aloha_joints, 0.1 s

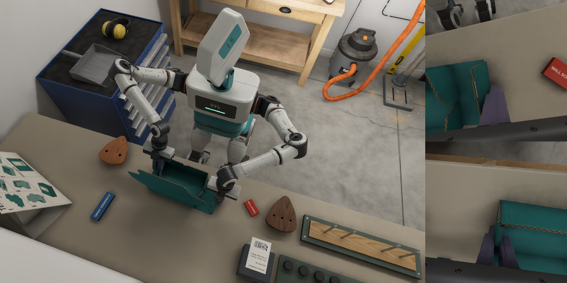R joints 136 32 -127 111 -79 63 -108, 501 -156 20, 38 -2 -92, 4 100 -1, 9. L joints 117 30 -110 83 -65 86 -134, 514 160 12, 0 -3 -100, 4 100 -3, 0. Torso joints 215. Base. Camera 908 227 1151, -50 -15 -85, -33 94 3
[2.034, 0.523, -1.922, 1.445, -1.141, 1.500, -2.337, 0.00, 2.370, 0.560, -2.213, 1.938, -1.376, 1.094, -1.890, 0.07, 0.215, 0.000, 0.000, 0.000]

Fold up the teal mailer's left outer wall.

[2.022, 0.592, -1.889, 1.460, -1.096, 1.454, -2.378, 0.00, 2.358, 0.557, -2.216, 1.932, -1.371, 1.090, -1.896, 0.00, 0.215, 0.000, 0.000, 0.000]
